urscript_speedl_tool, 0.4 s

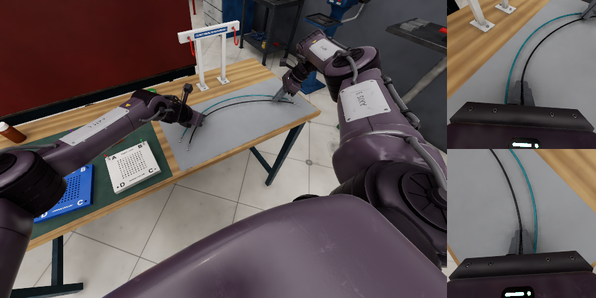R 245 515 652, -44 90 5, 11 0 99, 4. L -94 511 521, 35 73 58, 85 0 -52, 3. Camera 531, 0 82 58, 100 0 0

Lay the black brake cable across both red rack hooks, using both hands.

speedl(in_tool([0.031, 0.007, -0.057, -0.02, 0.00, 0.00]), a=5) # right
rq_move(255) # right
speedl(in_tool([0.046, -0.003, -0.044, 0.01, 0.01, -0.01]), a=5) # left
rq_move(255) # left
